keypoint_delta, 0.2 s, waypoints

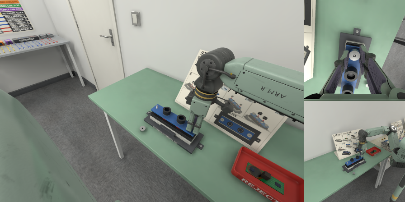R 162 380 307, 0 100 0, -53 0 -85, 24. Base. Camera 476, 0 64 76, 100 0 0

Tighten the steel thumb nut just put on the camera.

R500500500497500494502500502 B500500500
